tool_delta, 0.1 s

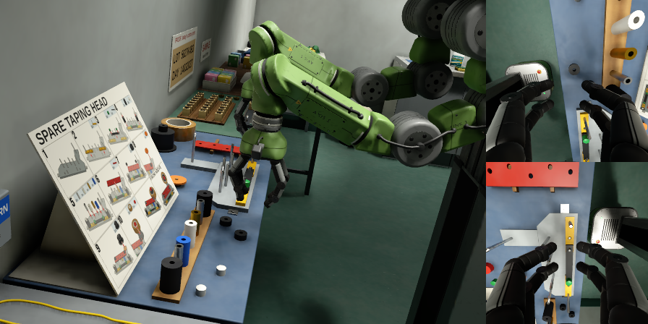R 80 395 1292, 0 100 0, 100 0 -8, 29, tips 18 -23 147, 18 22 146, -18 23 146, -18 -23 146. L 83 426 940, 0 100 0, -97 0 25, 43, tips 18 30 147, 18 -29 146, -18 -29 147, -18 30 147. Base. Camera 525, 5 35 93, 99 -13 0

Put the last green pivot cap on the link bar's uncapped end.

R501501500500500500499t500500500i500500500m500500500r500500500 L499499500t500500500i500500500m500500500r500499500 B504503500
